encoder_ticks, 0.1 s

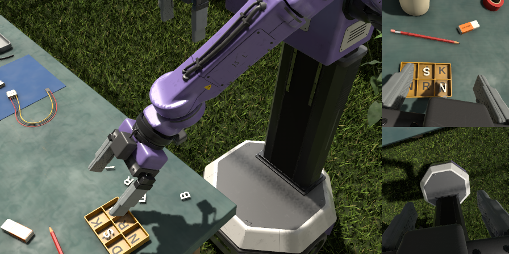R joints 137 32 70 119 100 94 -132, 354 -57 236, 0 0 -100, 0 -100 0, 94. L joints 132 5 22 95 69 14 -86, 656 105 100, 65 -17 -74, -18 -98 7, 94. Torso joints 692. Camera 822 540 698, -45 -54 -71, -77 64 0
3607,2409,2846,3407,3183,3121,551,94,3547,2110,2294,3130,2837,2212,1067,94,692

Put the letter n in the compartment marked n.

3607,2409,2846,3406,3184,3123,550,94,3505,2131,2372,3121,2882,2375,953,94,691
